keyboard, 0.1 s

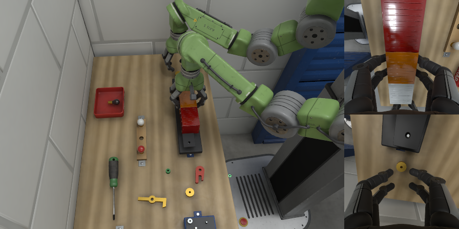R 33 830 815, 0 100 0, -96 0 -29, 34, tips 18 -25 147, 18 25 147, -18 25 147, -18 -25 147. L 66 784 588, 0 100 -1, -100 0 -8, 52, tips 18 34 146, 18 -34 146, -18 -34 146, -18 34 146. Base. Camera 881, 1 83 56, 100 -2 0

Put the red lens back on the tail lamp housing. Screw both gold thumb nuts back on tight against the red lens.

L> f3 x15
